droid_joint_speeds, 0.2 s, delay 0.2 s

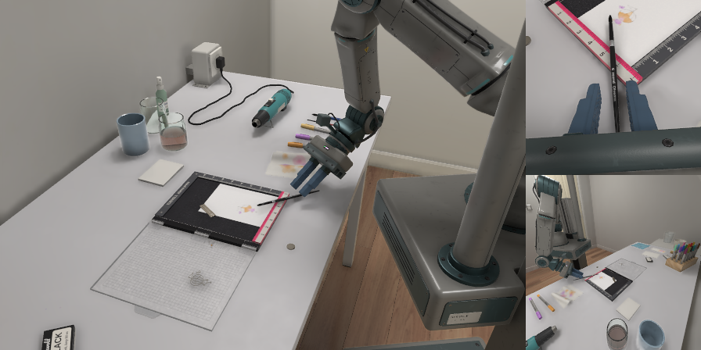R joints -53 55 -25 127 99 72 6, 304 345 794, -35 71 -62, 90 43 -1, 25. Torso joints 517. Camera -556 511 1428, 82 -7 -57, -9 -100 0

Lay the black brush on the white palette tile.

[0.00, 0.02, 0.01, -0.01, 0.01, 0.00, -0.01, 0.77, 0.000]
